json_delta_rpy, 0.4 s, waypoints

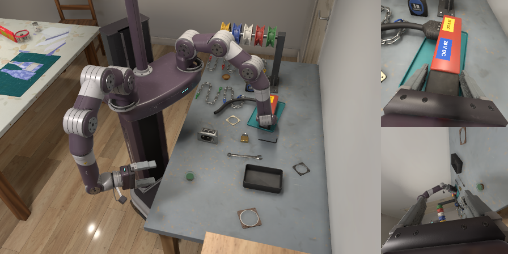R 323 -270 219, 41 90 -15, -10 -12 -99, 94. L 348 474 41, -35 66 -66, 89 46 -1, 77. Base. Camera 1014 -654 1204, -55 47 -69, 68 73 -4

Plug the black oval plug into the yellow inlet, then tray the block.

{"right": {"position": {"x": -0.1, "y": -0.5, "z": 0.0}, "rotation": {"roll": 0.0, "pitch": -0.1, "yaw": 0.0}}, "left": {"position": {"x": 5.7, "y": -17.4, "z": 81.2}, "rotation": {"roll": -0.4, "pitch": -1.1, "yaw": 2.7}}, "base": {"forward": -0.1, "left": -0.1, "turn_left": 0.0}}
